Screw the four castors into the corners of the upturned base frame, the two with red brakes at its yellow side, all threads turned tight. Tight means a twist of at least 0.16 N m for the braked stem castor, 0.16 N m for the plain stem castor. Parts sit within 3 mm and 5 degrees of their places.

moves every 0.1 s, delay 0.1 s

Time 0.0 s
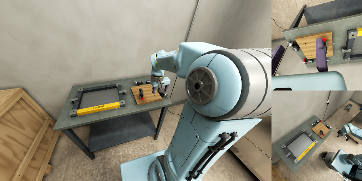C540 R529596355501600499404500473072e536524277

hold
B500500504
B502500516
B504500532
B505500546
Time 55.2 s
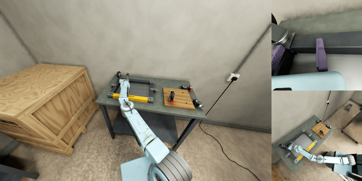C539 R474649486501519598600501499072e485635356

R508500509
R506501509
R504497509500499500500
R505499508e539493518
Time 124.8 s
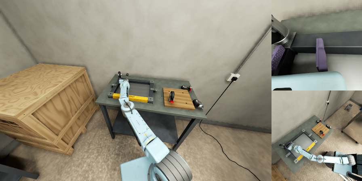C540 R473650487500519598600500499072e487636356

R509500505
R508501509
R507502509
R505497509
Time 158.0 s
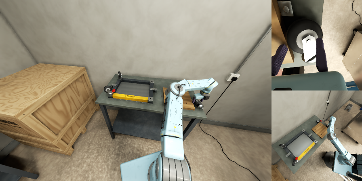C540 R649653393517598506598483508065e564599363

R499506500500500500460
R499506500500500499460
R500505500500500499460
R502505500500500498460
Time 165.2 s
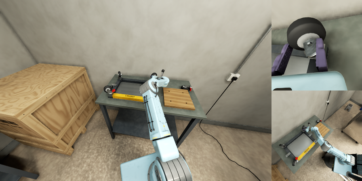C540 R557637475483530594597522511053e521595364

R500503500
hold
hold
R500501500500500500512
R500500500
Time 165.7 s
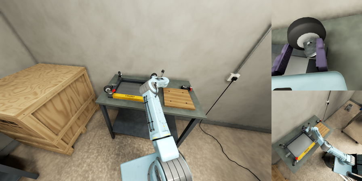C539 R557638475483530594597522511053e521596365

R502499499
R503498497499500500500
R501494490494501497500
R497490484488503493460
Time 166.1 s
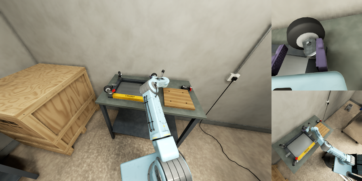C540 R558637474483530594597522511065e521595365

R494489486483505490460e473490491
R494491492480506489460e472504495
R488491495480506489460e476505495
R482491492484505491460e480497493
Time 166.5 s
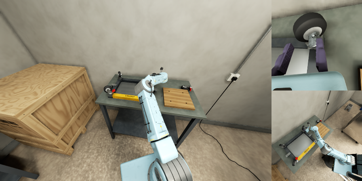C540 R556633469494552585599510501043e512592361

R474492495490504494471
R468495503495502497500
R470498515
R479498526
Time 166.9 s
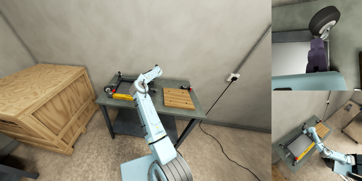C539 R546630468504565576600501494000e504591359

R491498530
R504498529
R513498525
R524499518
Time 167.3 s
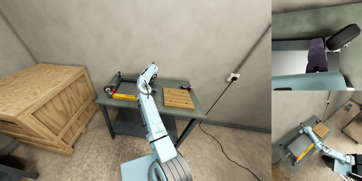C540 R541628479505566575600500494000e513599364

R531500510
R534500498
R531501487
R521503477
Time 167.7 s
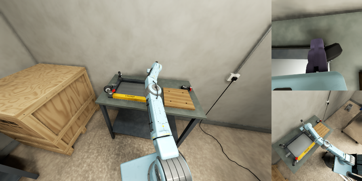C540 R552628484504565576600500494000e528603367

R511505472
R497504471
R485503471e461482485
R474501478
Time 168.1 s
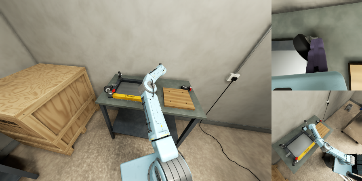C540 R557630473504565576600500494000e516594363

R467500491
R466499505
R470498517
R481498526
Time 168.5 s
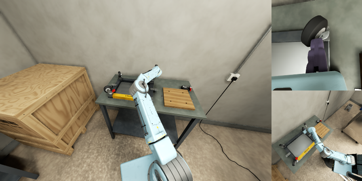C539 R545630468504565575600500494000e504591359

R494498530
R505497530
R516497525
R525499519
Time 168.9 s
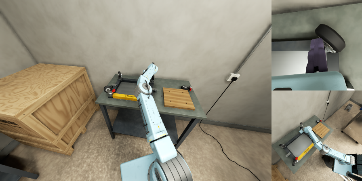C540 R541629480505566575600500494000e514599364

R531501508
R535502497
R529502486
R521503479
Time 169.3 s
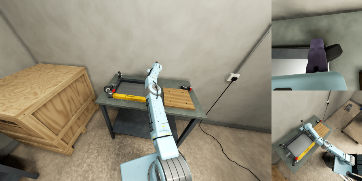C539 R552629484504565575600500494000e528603367

R510503473
R498503469e463478487
R485503470
R473502478
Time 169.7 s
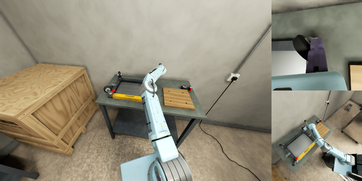C540 R557630473504566575600501494000e516594363

R467501491
R465498505
R470498518
R481497528
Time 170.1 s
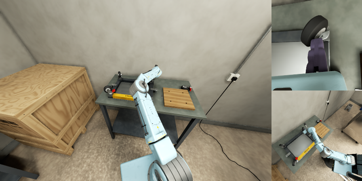C539 R545631468504565575600500494000e504591359

R494498531
R507497528
R515498524
R525500517
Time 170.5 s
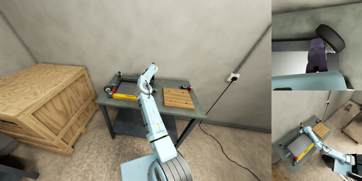C540 R541629480505566575600500494000e514599364

R533500508
R536501496
R531502485
R517503477
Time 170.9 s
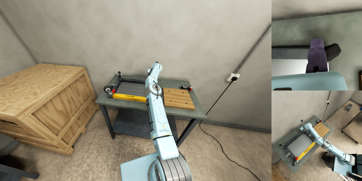C540 R553629484504565576600500494000e528603367

R509504470
R497505469
R483503472e462482485
R472502480
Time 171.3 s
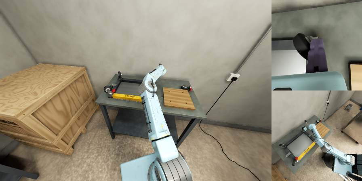C539 R557631472504565576600500494000e516592363

R466500492
R467499505
R471498519
R482498528
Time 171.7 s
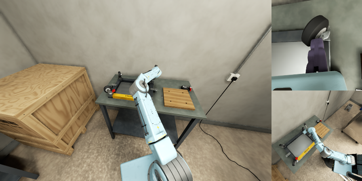C539 R545631468504565576600500494000e504590358

R496498530
R506497529
R518498524
R528499518
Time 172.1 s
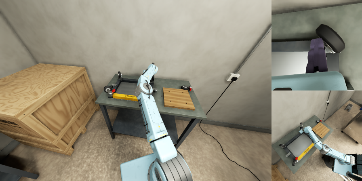C539 R541630480505566575600500494000e515599364

R535500505
R536501493
R526502483
R517504477
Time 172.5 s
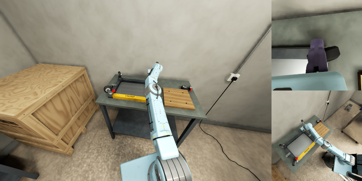C539 R554630483504565576600500494000e528602367

R506504472
R494503469
R480502472e462482485
R470502482
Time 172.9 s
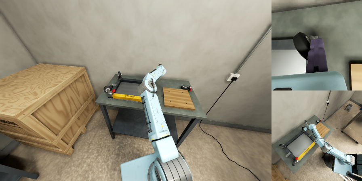C540 R557631472504565576600500494000e516591362

R466501496
R466498509
R474497521
R485498530
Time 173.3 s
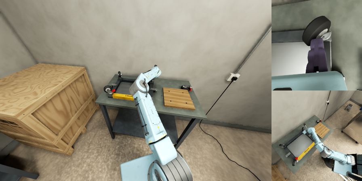C539 R544631469504565575600500494000e505590359

R499498532
R511498528
R518498522
R522499515
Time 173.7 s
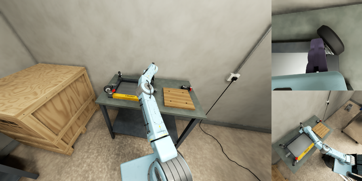C539 R542630481505566575600500494000e516600365

R523500507
R516500503
R508501501
hold
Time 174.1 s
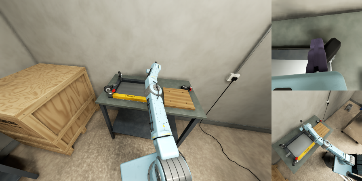C539 R549629486504565576600500494000e530604368

hold
R503501499
R506501500
R508501499
R509502499
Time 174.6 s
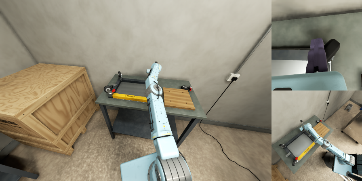C539 R550629486504565576600500494000e531604368

R508502498
R509502497
R510502497
R510503496
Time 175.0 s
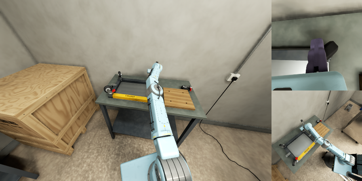C540 R552629485504565576600500495000e531604368

R512503495
R509503496
R500500500500500500500
hold
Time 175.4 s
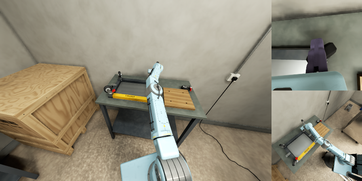C540 R553629485504565576600501495000e530603367

hold
hold
hold
hold
R502489493500500500519
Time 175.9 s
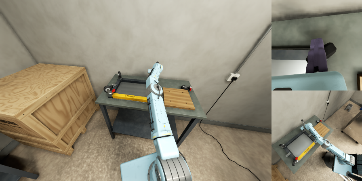C540 R553629485504565576600500495000e530603367

R506479485
R520481476500501499500
R537494471
R548504469499502499500
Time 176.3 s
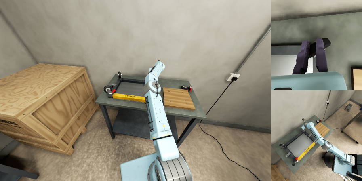C539 R557623479504565576600500494019e525594365

R551508469
R553512470499502499500
R554513469499502499500
R552513470499502498500
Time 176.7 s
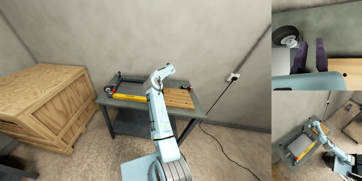C540 R579627465507566575600499492019e527586362

R553513470499502498500e521497500
R554512470499502499500e524499500
R554512470500502499500e527500500
R554513469500502499500
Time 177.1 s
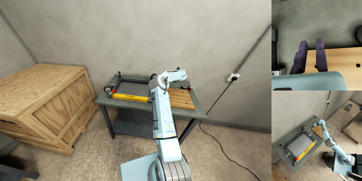C540 R601632452510566574599496489019e536584361

R552513469499502499500
R554513469499502499500
R553513471499502499500
R552514473499502499500
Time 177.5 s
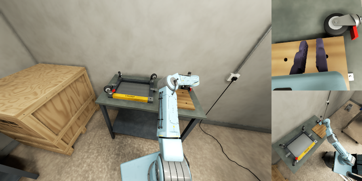C539 R624638438514567573599495486019e550584361

R546515479
R535517490500501499500
R526517499
R512511503
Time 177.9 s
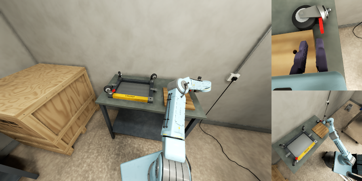C539 R644644429516567572599493484019e565589359

R504504501
hold
hold
hold
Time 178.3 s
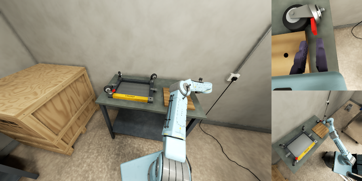C540 R647647430516567572598493484019e568592359

hold
hold
hold
R499500500
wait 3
R503507507
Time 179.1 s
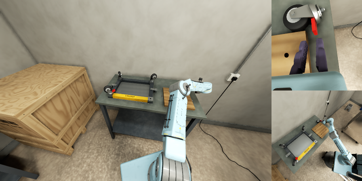C540 R647647430516567572598493484019e568592359

R505514514
R506519518
R505518517500501500500
R504515514
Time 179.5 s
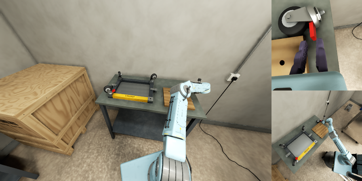C540 R649652435516567572598493484019e572598360

R503510511
R500504506
R498502502
R498500501
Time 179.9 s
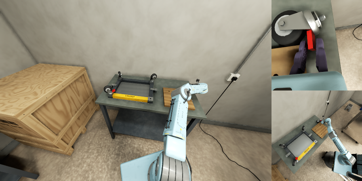C540 R650657440517567572598493483019e575605361

hold
R499500500500500500481
hold
hold
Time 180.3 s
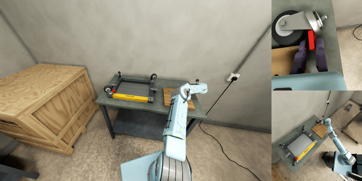C540 R650657440517567572598493483018e574605361

hold
hold
hold
R497489499500500501500
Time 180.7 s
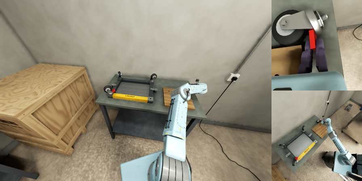C540 R649657440517567572598493483008e574605361

R491478497500500502500
R476473493501500506500
R463476489502500512500e472467499
R451480486502500517500e470462496
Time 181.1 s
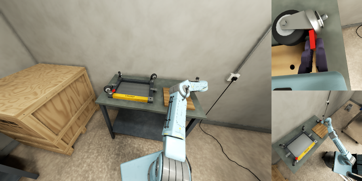C540 R642649438513568572599499483008e570597360

R446484483501501520500
R442487482501501523500
R440488482500501524500
R440488482498501526500
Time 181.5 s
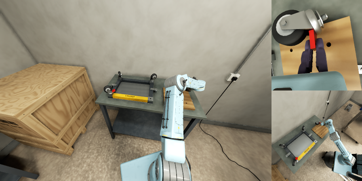C540 R619643430493568573594529482008e558581357

R441489482497501526500
R441489481496501526500
R440488481495500527500e488473482
R440488481494500526500
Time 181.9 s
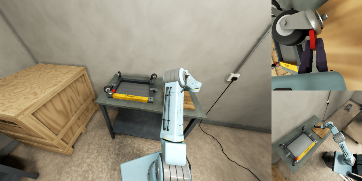C540 R593638422469564570576561478008e551566350

R441489482493500525500
R441488481493499523500
R443489480493499521500
R446491479493499518500
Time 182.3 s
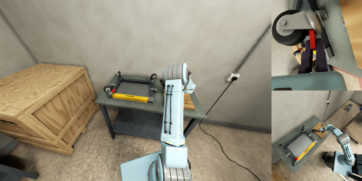C540 R568634414447556564551581471008e546556342

R451495480493499514500e487486487
R462500481496499510500e487491491
R472504483498499506500e491494494
R486503489
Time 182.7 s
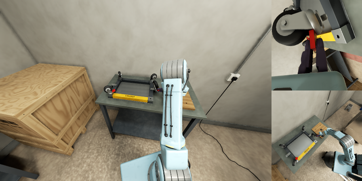C540 R549633406437551558536586464008e541549336

hold
hold
hold
R494503494502500505500
R489508487504501510500
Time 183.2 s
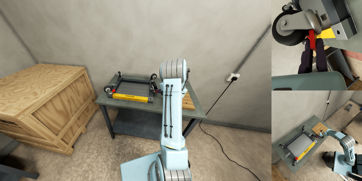C540 R546633404436551558535586463008e540549335

R488509485504501512500
R487508486504500512500
R487510486503500513500
R488511486503500512500
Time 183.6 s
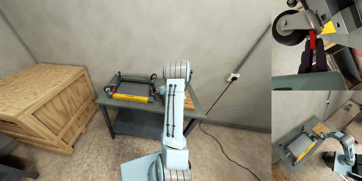C540 R541637398429537560521592468008e544551337

R490511489502500508500
R493509492502500504500
R496506495
R499504498
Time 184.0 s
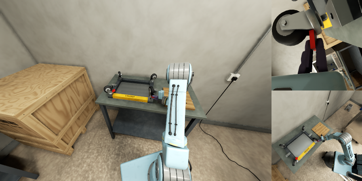C540 R536642393426526562509595470008e549555341

R500502500
R500502500
R500503500
R500504500
